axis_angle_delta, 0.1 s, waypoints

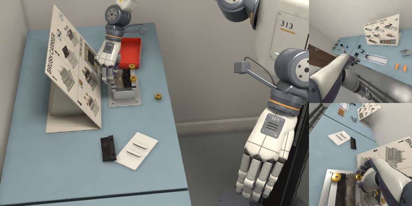R 210 -605 958, 0 0 -100, 99 17 0, 17, tips 15 30 124, 24 62 125, 7 63 125, -10 42 56, -22 41 51. L 629 68 1285, 0 0 -100, -100 0 0, 96, tips 15 12 123, 21 -106 124, 4 -106 125, -13 -107 122, -28 -104 102. Camera 1237 217 1998, -63 -40 -66, -52 85 -1

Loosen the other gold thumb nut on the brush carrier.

right position: 0.2 0.0 0.0; rotation: 0.00 -0.01 1.00 40.5; gripper: 0.3; thumb: 0.0 1.3 -0.4; index: -0.1 -0.6 -0.2; middle: -0.1 -0.4 -0.1; ring: 0.0 -0.1 0.1; little: 0.1 -0.2 0.2
left position: 0.0 0.0 0.0; rotation: -0.05 0.07 1.00 0.2
